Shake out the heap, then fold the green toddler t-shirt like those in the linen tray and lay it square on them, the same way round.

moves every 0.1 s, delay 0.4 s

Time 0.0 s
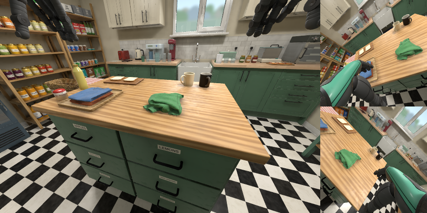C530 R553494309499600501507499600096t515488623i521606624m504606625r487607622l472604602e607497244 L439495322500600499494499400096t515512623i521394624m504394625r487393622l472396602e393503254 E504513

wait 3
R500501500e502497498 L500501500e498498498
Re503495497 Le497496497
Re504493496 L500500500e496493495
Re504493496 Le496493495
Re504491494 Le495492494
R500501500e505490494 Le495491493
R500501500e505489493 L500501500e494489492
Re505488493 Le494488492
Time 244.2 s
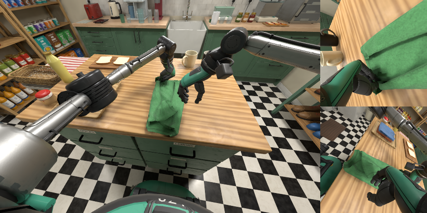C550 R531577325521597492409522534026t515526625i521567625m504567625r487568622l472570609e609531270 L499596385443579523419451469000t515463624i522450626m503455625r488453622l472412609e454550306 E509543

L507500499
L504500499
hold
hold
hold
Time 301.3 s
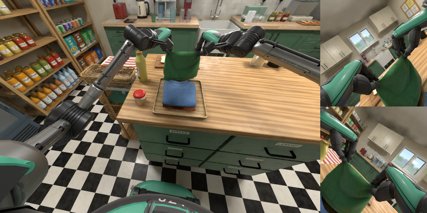C550 R546555382483582555476443578002t516539624i520556627m504556627r487547621l473549610e611541268 L509555386530582550458558430000t516463625i521449626m503452626r487453622l473451610e429572295 E509543

R498502483501500500500 L497503483501500499500
R498504483502500501500 L497504483501500500500
R498505483 L498505484501500499500
R498506483501500501500 L498505484502500499500
R498506483501500500500 L498507483e490507490
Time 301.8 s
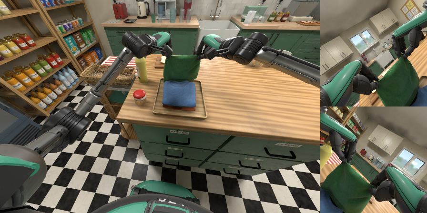C550 R545557375482581556476441577002t516539624i520556627m504556627r487547621l473549610e615542263 L508557379531581551459559431000t516463625i521449626m503452625r487453622l473451610e426575291 E509543

R498507484502500500500 L498507483501500499500e490506490
R497507484 L498507484501500499500
R498508485501500501500 L498508485
R498508486501500501500 L498508486501500500500
R499508487 L498508487
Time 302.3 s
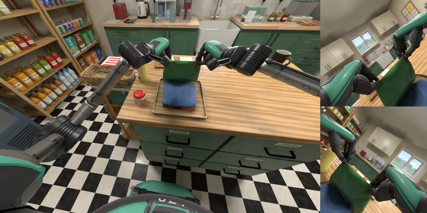C550 R544560366482579559476438575002t516539624i520556627m504556627r487547621l473549610e618546258 L507560370532579553460562432000t516463625i521449626m503452626r487453622l473451610e421579286 E509543

R498508488501500500500 L499508488501500499500
R498507489 L499508490
R499508490501500500500 L499508491
R499507492 L498507492501500500500
R499506493 L499506493
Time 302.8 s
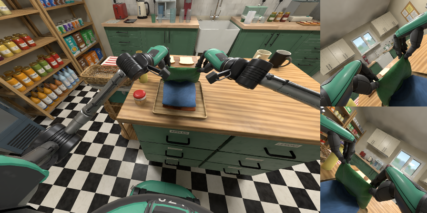C550 R544564360481578560477437574002t516539624i520556627m504556627r487547621l473549610e620549253 L507564363532578554461563433000t516463625i521449626m503452626r487453622l473451610e418583280 E509543

R499505494 L499505494
Li497522489
hold
hold
hold
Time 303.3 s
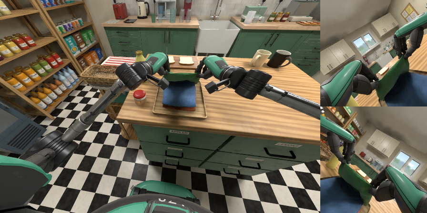C550 R543568355481577561477436573002t516539624i520556627m504556627r487547621l473549610e621551250 L506568359533576555461564434000t516463625i522449626m503452625r487453622l473451610e417586276 E509543

hold
R500501497501500501500 L500501497
R499503495 L499503495
R499505492 L499504492
R499505491 L499504491501500499500
R499506490501500500500 L498506490
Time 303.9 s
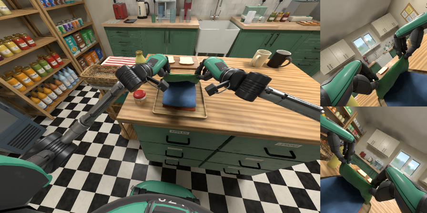C550 R543568354480577561477436573002t516539624i520556627m504556627r487547621l473549610e621551249 L506569358533577555461564434000t516462625i522448626m503452625r487453622l473451610e416586276 E509543

R498507490 L498507490
R498508489 L498509489
R498510488 L498510488
R498510487501500500500 L498510487
R498510487e503501492 L499510487501500500500
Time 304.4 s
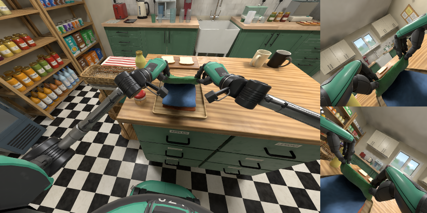C550 R542572350480576562477435572002t516539624i520556627m504556627r487547621l473549610e622553246 L505572354533576556462565435000t516462625i522448626m503452625r487453622l473451610e415588271 E509543

R498511487501500501500 L499511487
R499511488 L498512488501500499500
R498511488 L498511489
R499511489501500500500 L499511489
R499511490 L499511490
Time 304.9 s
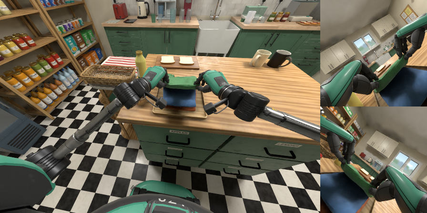C550 R542577343480575563478434571002t516539624i520556627m504556627r487547621l473549610e623554242 L505577347534575557462566435000t516462625i522448626m503452625r487453622l473451610e412591265 E509543

R499510491 L499510490
R498509492 L499509492
R499508493 L499508493e496500491
R499507494 L499507495e496500493
R499505495 L499505495e497501494
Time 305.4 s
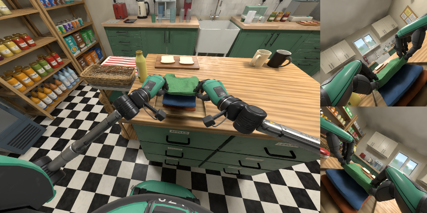C550 R541582339480574564478433571002t516539624i520556627m504556627r487547621l473549610e624556238 L504582342534575557462567436000t516462625i522448626m503452625r487453622l473451610e411593258 E509543

R499504497 L500504497e499502496
R500501499 Le500501498
hold
hold
R500500498 L499500498
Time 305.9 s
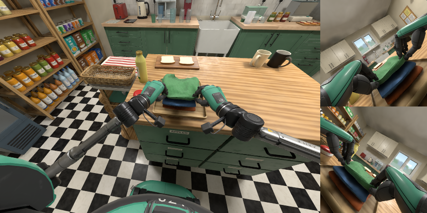C550 R541585336480574564478433571002t516539624i520556627m504556627r487547621l473549610e624557237 L504585340534575557462567436000t516462625i522448626m503452625r487453622l473451610e409594254 E509543

R499500497 L499500497
R498501495 L499501495501500500500
R498502493 L499502494
R498503492 L498503493
R498503492 L498503493500499500500
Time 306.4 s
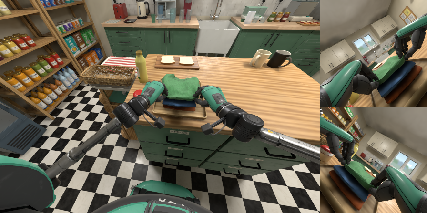C550 R540586335480574564478433571002t516539624i520556627m504556627r487547621l473549610e624557236 L504586339534575557462567436000t516462625i522448626m503452625r487453622l473451610e409594254 E509543

R498503493 L498504494
R498503494 L498503495
R499504495 L499504496
R499505496 L499504497
L500503498
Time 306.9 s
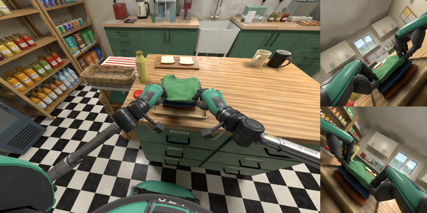C550 R540587332480574564478433571002t516539624i520557627m504556627r487547621l473549610e624557235 L503587336534574558463567436000t516462625i522448626m503452626r487453622l473451610e409595250 E509543

hold
R500503500
hold
hold
R499501500t503532485i499476490 L500500501499501500500i497522489
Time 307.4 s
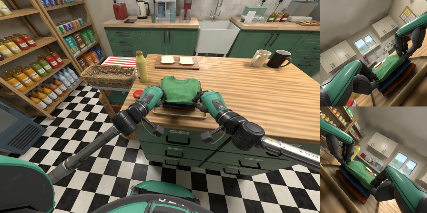C550 R539587331480574564478433570002t516539624i520557627m504556627r487547621l473549610e624558234 L503588335534574558462567436000t516462625i522448626m503452626r487453622l473451610e408595248 E509543

R499500500t502522491i500484494m500493496r500506501l499505500 L500499501t502475489i498514494m501503497r500495500l499495500
R499499500499500500500t500502498i501500498m500505498r499514501l497517501 L500499501t500497497i499496499m501490499r500487500l498489501
R500498500t499486500i500511499m500510498r500523502l499524501 L500498500t499512500i499485500m500482500r499480500l499482500
R500497500t499484500i499513499m500512499r500516500l501516500 L500497500t499515500i499484500m501484500r500486500l500483500
R500497500t499483501i499512498m500511500r501510499 L500497500t499516500i500484499m501485500r501492499l501490499
R500498500499500499500t499488501i500505499m500505501l501502499 L499498500499500500500t499511500i500494499m501494500r501495500l501494499
R500497499498500499500t500497500i500500499m500501500 L499498500498500501500t499510500
